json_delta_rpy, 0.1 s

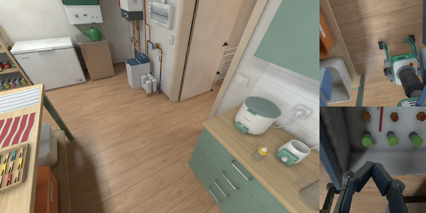R 311 -418 216, -31 -6 -95, -17 -98 11, 0. L 580 221 904, 0 0 -100, 0 -100 0, 116. Base. Camera 1339 1779 1625, -63 39 -67, 49 87 4

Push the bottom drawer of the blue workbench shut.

{"right": {"position": {"x": -2.7, "y": 8.7, "z": 2.9}, "rotation": {"roll": -2.0, "pitch": -2.2, "yaw": -2.8}}}
